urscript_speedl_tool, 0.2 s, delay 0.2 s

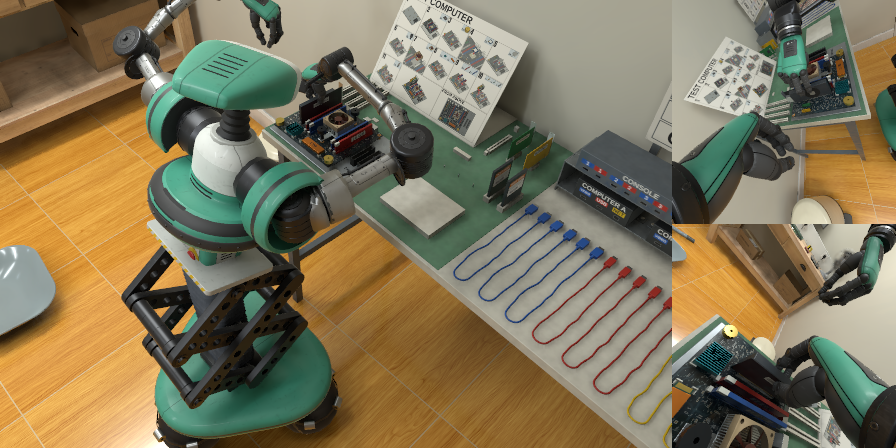R -59 1029 1412, 11 98 19, -64 -7 76, 9, tips 16 34 124, 26 58 126, 6 59 125, -10 43 56, -22 42 51. L -204 945 1566, -1 100 0, -94 -1 34, 6, tips 15 -37 125, 23 -57 126, 6 -57 125, -10 -40 66, -21 -39 60. Base. Camera 1964, -1 74 67, 100 1 0

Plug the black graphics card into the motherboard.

speedl(in_tool([0.003, -0.001, 0.012, 0.00, 0.00, 0.00]), a=5) # right
rq_move(255) # right
set_thumb([0.000, 0.000, 0.000]) # right
set_index([0.000, 0.000, 0.000]) # right
set_middle([0.000, 0.000, 0.000]) # right
set_ring([0.000, 0.000, 0.000]) # right
set_little([0.000, 0.000, 0.000]) # right
speedl(in_tool([0.000, 0.000, 0.000, 0.00, 0.00, 0.00]), a=5) # left
rq_move(240) # left
set_thumb([0.000, 0.000, 0.000]) # left
set_index([0.000, 0.000, 0.000]) # left
set_middle([0.000, 0.000, 0.000]) # left
set_ring([0.000, 0.000, 0.000]) # left
set_little([0.000, 0.000, 0.000]) # left
set_base([0.000, 0.000, 0.00])
